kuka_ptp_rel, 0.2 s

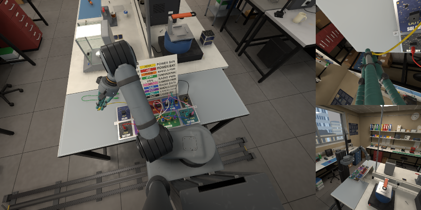R joints -80 63 47 99 36 61 -61, 395 441 1042, -23 59 -77, 27 -72 -63, 16. Torso joints 895. Base. Camera 3 157 1709, 46 -8 -89, -17 -98 0

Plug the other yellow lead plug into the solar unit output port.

PTP_REL {A1 -0.13, A2 -4.91, A3 -6.13, A4 -0.15, A5 -12.51, A6 -4.23, A7 17.13}
GRIP(9.4)
